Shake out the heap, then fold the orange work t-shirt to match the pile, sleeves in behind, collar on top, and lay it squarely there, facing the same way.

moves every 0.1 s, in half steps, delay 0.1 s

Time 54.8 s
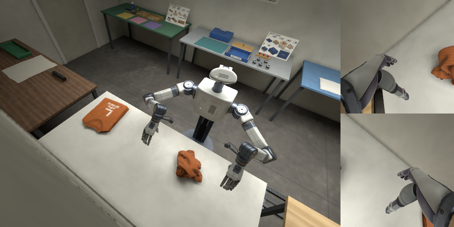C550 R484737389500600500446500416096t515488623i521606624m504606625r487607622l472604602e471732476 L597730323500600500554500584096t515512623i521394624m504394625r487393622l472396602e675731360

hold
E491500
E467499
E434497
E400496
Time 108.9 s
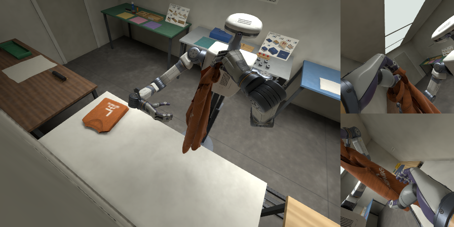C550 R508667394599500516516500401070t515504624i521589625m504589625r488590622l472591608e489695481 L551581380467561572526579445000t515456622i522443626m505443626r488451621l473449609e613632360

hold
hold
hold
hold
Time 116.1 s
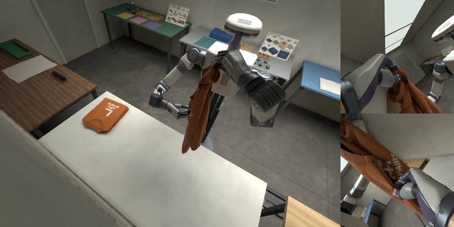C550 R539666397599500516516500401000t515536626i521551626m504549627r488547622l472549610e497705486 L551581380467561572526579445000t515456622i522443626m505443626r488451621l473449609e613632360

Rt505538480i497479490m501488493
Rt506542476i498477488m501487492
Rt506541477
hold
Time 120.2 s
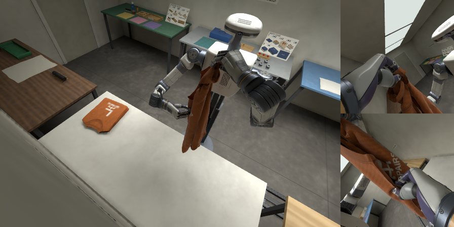C550 R539666397599500516516500401000t515540625i521552626m505549626r488547622l472549610e497705486 L551581380467561572526579445000t515456622i522443626m505443626r488451621l473449609e613632360

R485472505495508513500 L514514489508496494500
R478458506494510519500 L520522481512492492500
R477450507493510521500 L523526478514492489500
R472442507491512527500 L525528474516490488500
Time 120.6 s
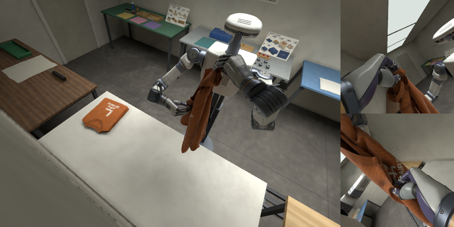C550 R536661397599509511511498401000t516540625i522551626m505549626r488547622l472549610e493702487 L553584378466559574531581450000t515456622i522443626m505443626r488451621l473449609e615636359

R470440508490514529500 L528530475518490487500
R469436509488516530500 L530534474520490486500
R468432511488516530500 L530536474519490484500
R468428511489516532500 L533536471519488484500e556546491
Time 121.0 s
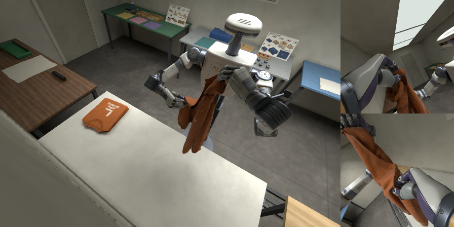C550 R530650398596529500503492400000t516540625i522551626m505549626r488547622l472549610e485693487 L559590373467552579542583463000t515456622i522443626m505443626r488451621l473449609e623646356

R466428512489518532500 L532536469521488483500e561544493
R468428511487518533500 L533538468521488483500
R468430511487516533500 L534538470521488483500
R467430509489516532500 L533536471521488483500
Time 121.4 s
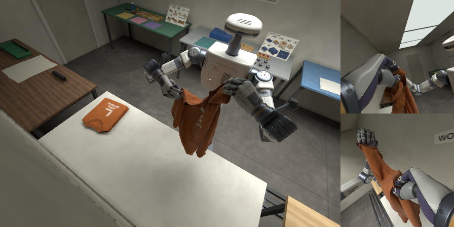C550 R524637400586548486494483402000t516540624i522551626m505549626r488547622l472549610e477681487 L565597367465545582553582478000t515456622i522443626m505443626r488451621l473449609e634655355

R467432509489516532500 L531538472521488483500
R469434510489516532500 L529536473520490486500
R471438510490516529500 L530534474518490487500
R476444510491514527500 L527530478516490488500
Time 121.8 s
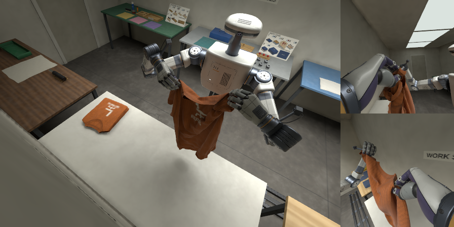C550 R517625401572564473488474404000t516540624i522551626m505549626r488547622l472549610e472668486 L571603362463537585563578494000t514456622i522443626m505442626r488451621l473449609e645663356

R478450509492512524500 L525528479514492489500
R479454508491510522500 L520524481513492489500e525526510
R482462504493510517500 L516520483511494490500e516524510
R488478503496506511500 L509512491e508516507
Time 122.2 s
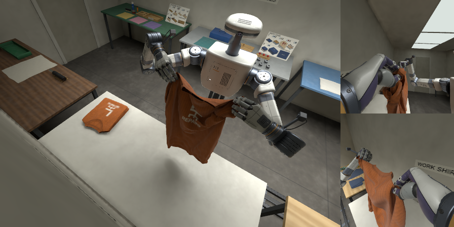C550 R512615402559573464486466407000t516540624i522551626m505549626r488547622l472549610e469659485 L576609358460531586568573505000t514456622i522443626m505442626r488451621l473449609e652668358

L505504496503498496500e504506503
L500500500e501502502
R500500500 L498500501500500500500
hold
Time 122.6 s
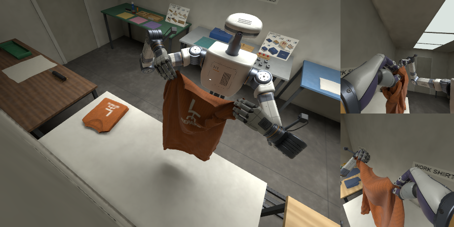C550 R511613402556574462485464408000t516540624i522552626m505549626r488547622l472549610e469656485 L577610357460530586570571508000t514456622i522443626m505442626r488451621l473449609e653670358

hold
hold
hold
hold
